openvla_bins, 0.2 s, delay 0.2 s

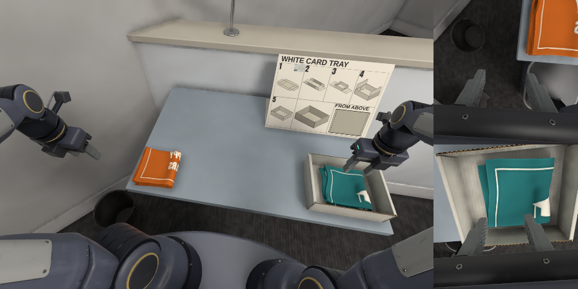R 428 76 616, -1 58 81, 98 15 -9, 50. L -373 26 576, 3 44 90, 99 14 -10, 55. Base. Camera 694, 0 -59 -81

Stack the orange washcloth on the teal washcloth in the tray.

95 124 129 129 126 129 116 128 128 128 128 128 128 127 128 128 128
